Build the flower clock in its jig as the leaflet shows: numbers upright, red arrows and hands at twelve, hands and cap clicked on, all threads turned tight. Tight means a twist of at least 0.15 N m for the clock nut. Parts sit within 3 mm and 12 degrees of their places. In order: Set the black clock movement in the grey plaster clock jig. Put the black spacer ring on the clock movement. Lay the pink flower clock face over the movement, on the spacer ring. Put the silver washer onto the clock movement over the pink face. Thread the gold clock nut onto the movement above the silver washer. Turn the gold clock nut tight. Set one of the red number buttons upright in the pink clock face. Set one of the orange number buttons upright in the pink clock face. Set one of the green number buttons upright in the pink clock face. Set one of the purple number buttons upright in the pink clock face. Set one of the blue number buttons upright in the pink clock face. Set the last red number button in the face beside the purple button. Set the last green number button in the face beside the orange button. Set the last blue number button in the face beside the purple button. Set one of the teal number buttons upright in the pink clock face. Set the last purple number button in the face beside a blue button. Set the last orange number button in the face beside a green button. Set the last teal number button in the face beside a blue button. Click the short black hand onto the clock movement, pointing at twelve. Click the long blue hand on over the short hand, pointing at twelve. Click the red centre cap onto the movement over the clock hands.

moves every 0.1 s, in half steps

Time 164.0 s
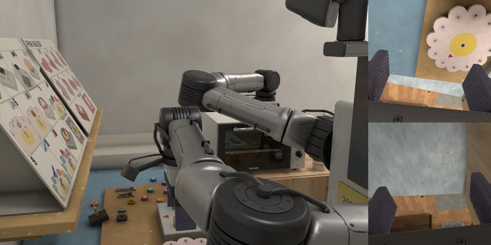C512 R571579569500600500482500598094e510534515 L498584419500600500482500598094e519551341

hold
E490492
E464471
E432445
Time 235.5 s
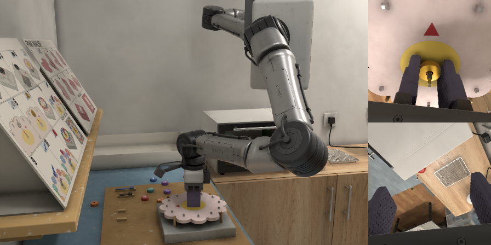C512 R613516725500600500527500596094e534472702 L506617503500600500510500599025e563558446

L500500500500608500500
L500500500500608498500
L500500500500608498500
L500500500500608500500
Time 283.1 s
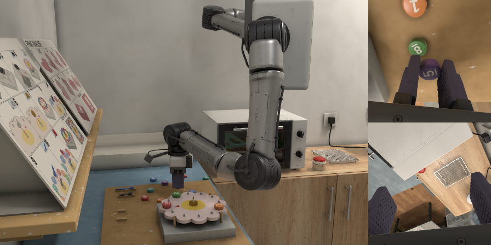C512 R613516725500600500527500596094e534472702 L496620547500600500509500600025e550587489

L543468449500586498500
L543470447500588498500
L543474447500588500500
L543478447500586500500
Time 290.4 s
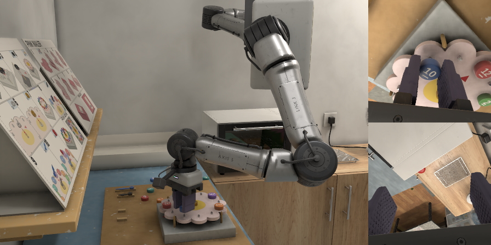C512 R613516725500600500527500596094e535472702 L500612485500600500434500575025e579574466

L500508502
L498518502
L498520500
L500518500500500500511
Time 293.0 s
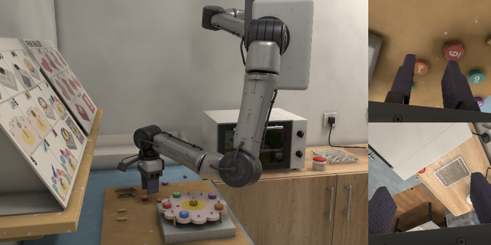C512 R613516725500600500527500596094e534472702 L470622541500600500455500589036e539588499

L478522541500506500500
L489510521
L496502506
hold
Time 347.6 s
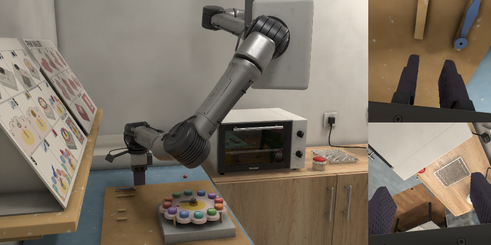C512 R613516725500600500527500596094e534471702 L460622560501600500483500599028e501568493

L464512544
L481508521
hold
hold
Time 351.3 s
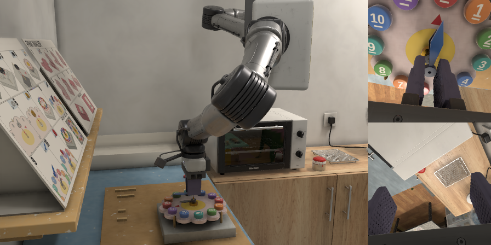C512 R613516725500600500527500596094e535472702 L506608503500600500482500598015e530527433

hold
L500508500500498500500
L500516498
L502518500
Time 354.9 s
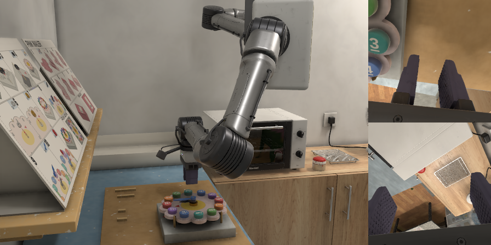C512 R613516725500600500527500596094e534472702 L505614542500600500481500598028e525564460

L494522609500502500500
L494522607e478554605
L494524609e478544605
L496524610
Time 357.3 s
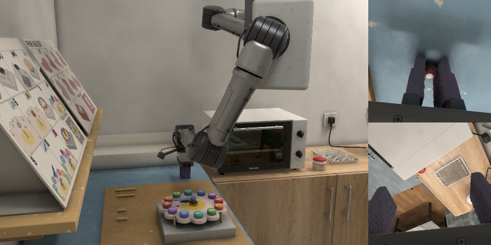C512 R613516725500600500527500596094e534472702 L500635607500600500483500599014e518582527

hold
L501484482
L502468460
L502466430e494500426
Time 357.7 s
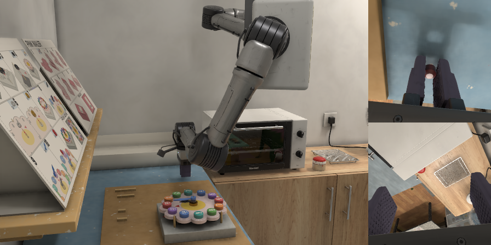C512 R613516725500600500527500596094e534472702 L501631601500600500483500599014e518583523

L505472406e496498404
L506474393e502494394
L508474393e506488393
L506472393e508480395
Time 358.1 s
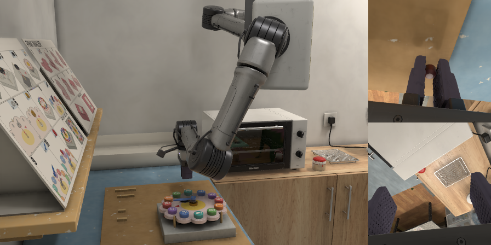C512 R613516725500600500527500596094e535472702 L502624578500600500483500599014e518581501

L506472393e510474395
L506472393e512468395
L506474393e514462397
L506474395e514452397
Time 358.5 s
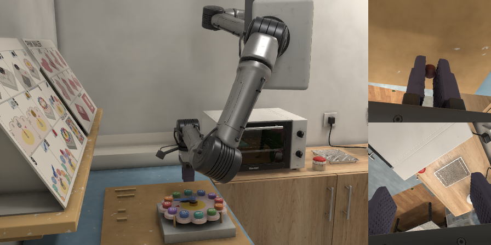C512 R613516725500600500527500596094e535472702 L503618555500600500483500599014e521574478

L506474395
L506474393
L506474393
L506476393
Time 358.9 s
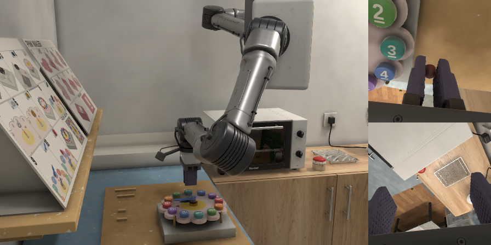C512 R613516725500600500527500596094e535471702 L505612532500600500483500599014e525560456

L506480393
L506482393
L506482397
L503486418
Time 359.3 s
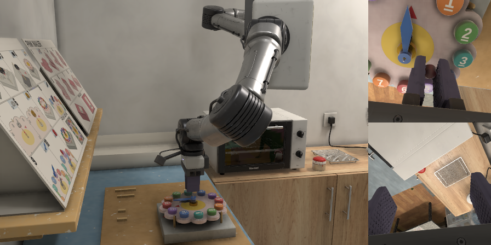C512 R613516725500600500527500596094e535471702 L506608509500600500483500599014e529537438

L503490442
L500494470
L501498490
hold
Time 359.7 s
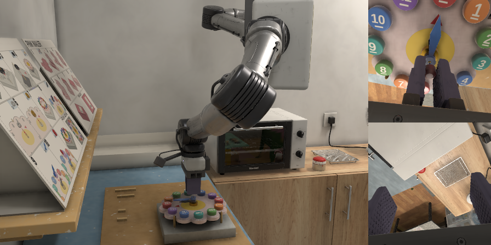C512 R613516725500600500527500596094e534471702 L506607503500600500483500599014e530527433

hold
L500508500
L500514500
L500516502
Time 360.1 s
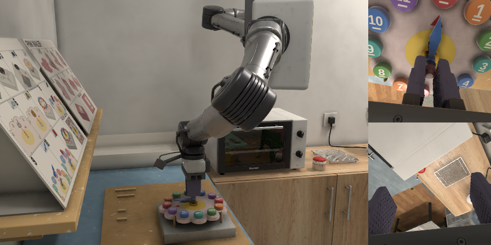C512 R613516725500600500527500596094e534471702 L506609503500600500483500599014e530528433

L500512500
L500508500
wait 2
L500504498
L500502498
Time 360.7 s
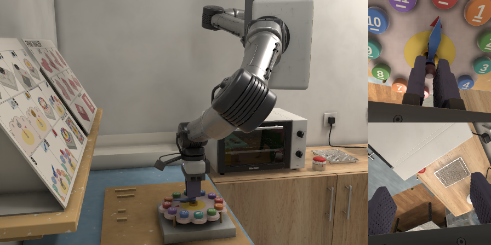C512 R613516725500600500527500596094e534472702 L506610503500600500483500599014e530529434

hold
hold
L500504500
L500506500
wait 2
L500504500
L500502498
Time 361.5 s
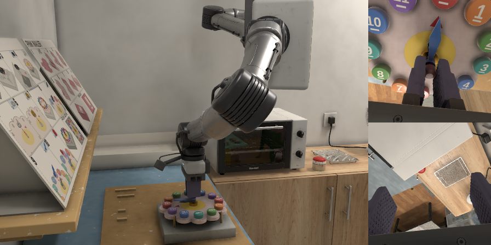C512 R613516725500600500527500596094e534471702 L506610503500600500483500599014e530529434

hold
hold
L500504500
L500506500
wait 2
L500504500
L498502502
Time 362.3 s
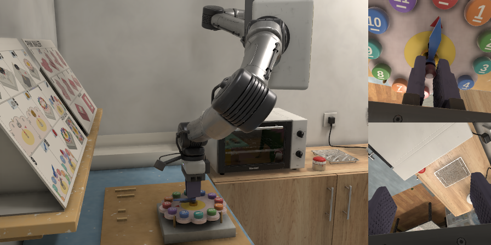C512 R613516725500600500527500596094e534471702 L506610503500600500483500599014e530529434

hold
hold
L500504500
L502506498
hold
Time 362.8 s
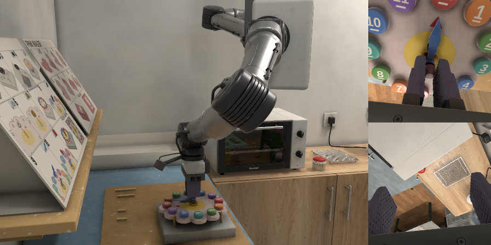C512 R613516725500600500527500596094e534471702 L506610503500600500483500599014e530529434

hold
L500504498
L496502498
hold
hold
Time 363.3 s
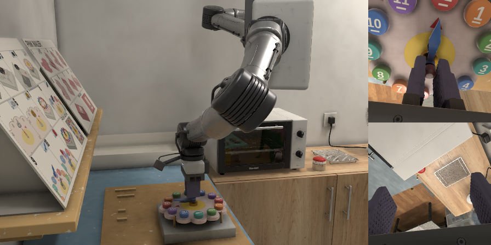C512 R613516725500600500527500596094e534472702 L506610503500600500483500599014e530529434

L502504500
L504506500
hold
hold
L504504498
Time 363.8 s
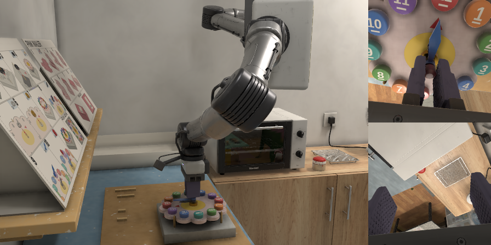C512 R613516725500600500527500596094e534471702 L506610503500600500483500599014e530529434

L502502496
L502502496
hold
L502504500
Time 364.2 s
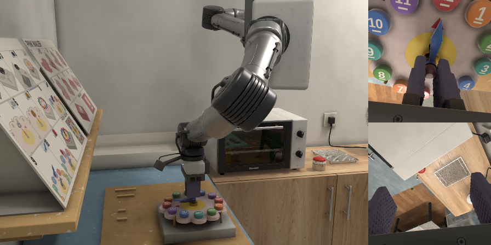C512 R613516725500600500527500596094e534471702 L506610503500600500483500599014e530528433

L502506502
hold
hold
L500504504
L498502504
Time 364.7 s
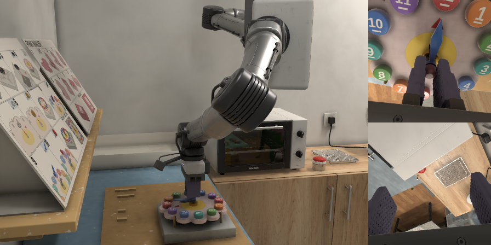C512 R613516725500600500527500596094e534471702 L506610503500600499483501599014e530529434

L498502504
hold
L502504500
L504506500
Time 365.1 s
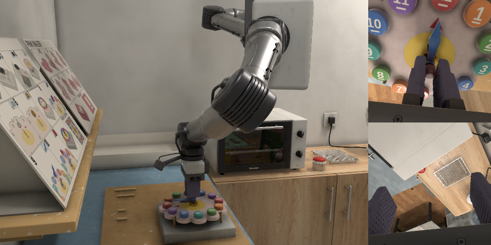C512 R613516725500600500527500596094e534471702 L506610503500600500483500599014e530529434

hold
hold
L500504502
L496502504
hold
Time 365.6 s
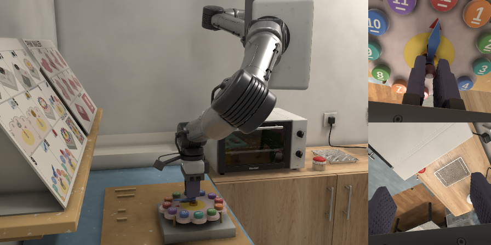C512 R613516725500600500527500596094e534472702 L505610504500600499483501599014e530529434

hold
L502504500
L506506498
hold
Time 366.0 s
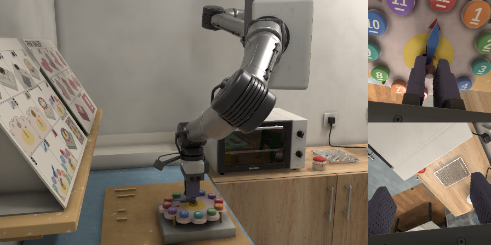C512 R613516725500600500527500596094e534471702 L505610504500600500483500599014e530529434

L506506498
hold
L506506498
hold
L506500498
L506494498
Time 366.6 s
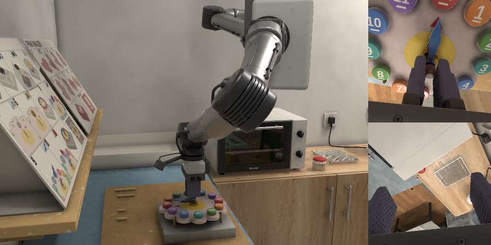C512 R613516725500600500527500596094e534472702 L506610503500600500483500599014e530529434

L502488500
L498486500
hold
L500496500
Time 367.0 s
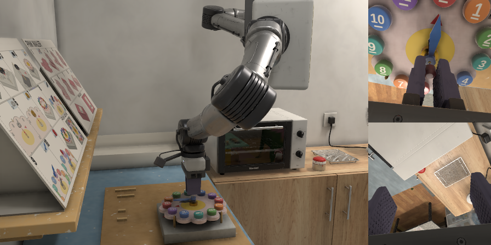C512 R613516725500600500527500596094e534471702 L506608503500600500483500599014e530527433

hold
L500500500
L500502500
L500508500
L500514500
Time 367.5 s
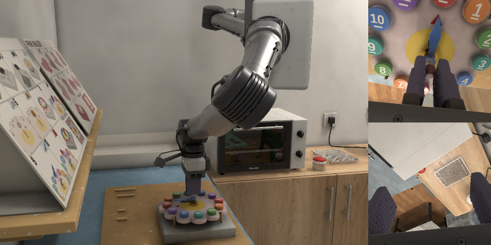C512 R613516725500600500527500596094e534471702 L506608503500600500483500599014e530527433

hold
hold
hold
L500502500
hold
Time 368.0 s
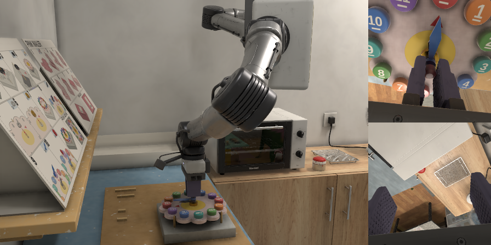C512 R613516725500600500527500596094e534471702 L506609503500600500483500599014e530528433

L502502500
hold
hold
hold
L498504500
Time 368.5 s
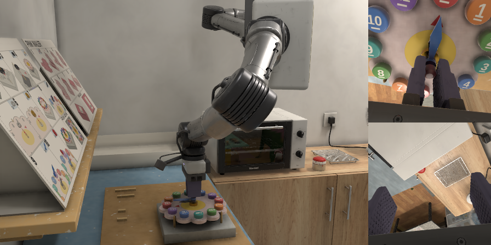C512 R613516725500600500527500596094e534471702 L506610503500600500483500599014e530529433

L498506498
L500504500
hold
hold
L500506500
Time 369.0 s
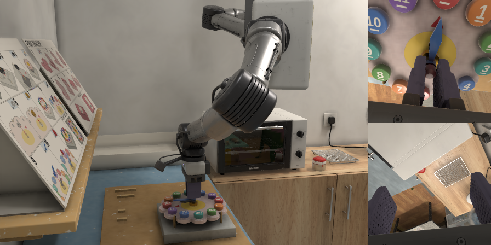C512 R613516725500600500527500596094e534471702 L506610503500600500483500599014e531529434

L500512500
L500516500
L500518500
L500520500
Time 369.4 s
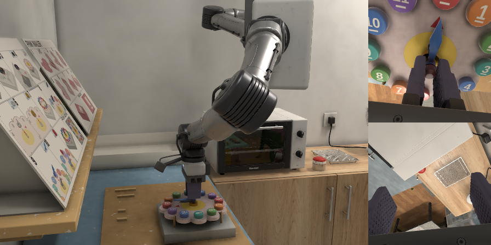C512 R613517725500600500527500596094e534471702 L506611503500600500483500599014e531530434

L500518500
hold
hold
L500508500
L500500500500500500514
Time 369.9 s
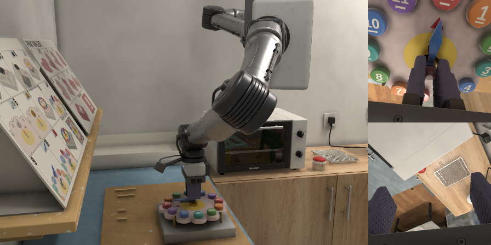C512 R613517725500600500527500596094e534472702 L506611503500600500483500599014e531530434

L500498500
hold
hold
hold
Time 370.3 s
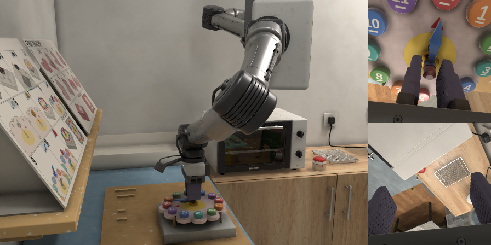C512 R613516725500600500527500596094e535471702 L506611503500600500483500599026e531530434

hold
hold
hold
L500480500
L500458496500500500532
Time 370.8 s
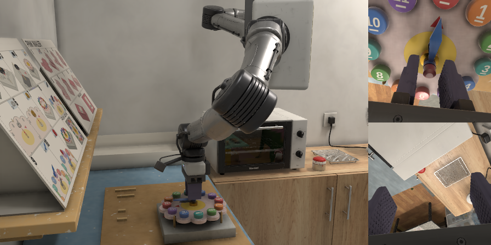C512 R613516725500600500527500596094e534471702 L506611503500600500483500599028e530528433

L500454474
L503462452
L506472428
L507482411
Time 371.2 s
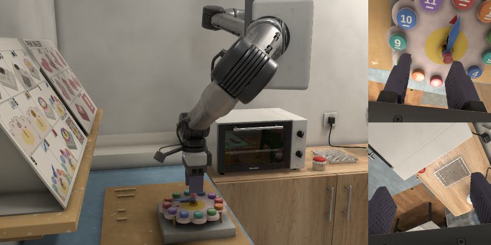C512 R613516725500600500527500596094e534471702 L507601494500600500483500599050e529510429

L508486403
L508486403
L507486405e498400508
L507486409
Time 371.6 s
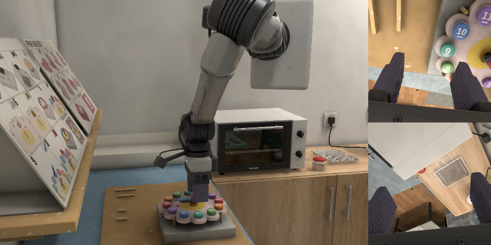C512 R613516725500600500527500596094e534472702 L509598473500600500483500599060e528485430

L506488428
L505492448
L502498474
hold
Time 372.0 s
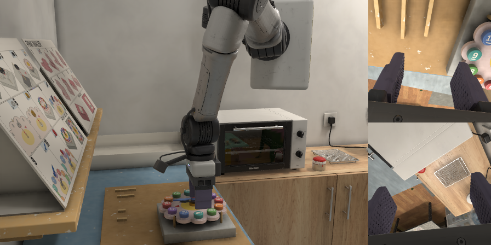C512 R613516725500600500527500596094e534472702 L510596461500600500483500599060e527475432

hold
hold
hold
hold
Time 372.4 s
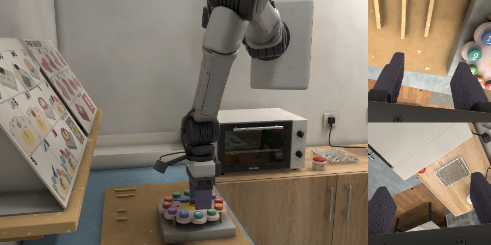C512 R613516725500600500527500596094e534472702 L510596461500600500483500599060e527476432

hold
hold
hold
hold
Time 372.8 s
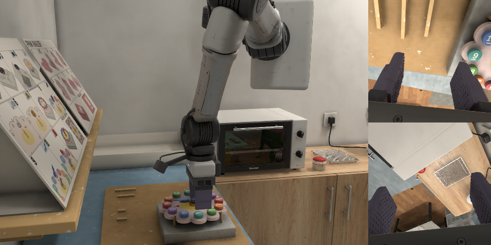C512 R613516725500600500527500596094e534472702 L510596461500600500483500599060e527476432

done
